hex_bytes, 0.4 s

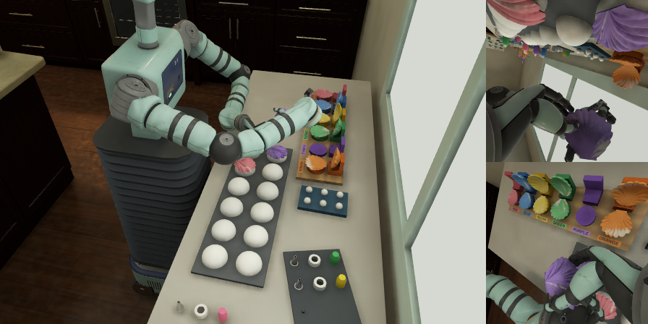R 130 768 1106, -63 24 74, 45 89 8, 71, tips 13 -3 104, 18 81 105, 3 79 105. L 108 780 1076, 91 -41 -8, 1 -16 99, 15, tips 13 -26 105, 18 -53 105, 4 -53 105. Base. Camera 1811, 0 66 75, 100 1 0

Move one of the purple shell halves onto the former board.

8008008008008008004E5800800800800800800800800800801802805800800800FFF8027B380180085A80280084F801800800800
